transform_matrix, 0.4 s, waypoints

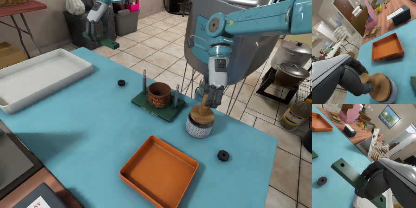R 556 -274 207, 0 0 -100, 94 34 0, 29, tips 16 24 124, 21 68 125, 4 69 125. L 408 230 157, 0 0 -100, -58 -82 0, 26, tips 15 -24 124, 22 -65 125, 4 -66 126. Base. Camera 806 447 517, -46 -56 -69, -80 59 6
right matrix: -0.342 0.940 0.000 0.556 0.940 0.342 -0.002 -0.274 -0.002 -0.001 -1.000 0.207; gripper: 0.029; thumb: 0.016 0.024 0.124; index: 0.021 0.068 0.125; middle: 0.004 0.069 0.125
left matrix: 0.817 -0.576 -0.002 0.408 -0.576 -0.817 -0.002 0.230 0.000 0.003 -1.000 0.157; gripper: 0.026; thumb: 0.015 -0.024 0.124; index: 0.022 -0.065 0.125; middle: 0.004 -0.066 0.126
base: 0.000 0.000 0.000

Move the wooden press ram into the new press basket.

right matrix: -0.342 0.940 0.000 0.556 0.940 0.342 -0.002 -0.274 -0.002 -0.001 -1.000 0.208; gripper: 0.014; thumb: 0.018 0.043 0.119; index: 0.021 0.055 0.121; middle: 0.004 0.063 0.123
left matrix: 0.817 -0.576 -0.014 0.409 -0.576 -0.817 0.013 0.232 -0.020 -0.003 -1.000 0.145; gripper: 0.012; thumb: 0.017 -0.044 0.119; index: 0.021 -0.052 0.121; middle: 0.005 -0.059 0.123
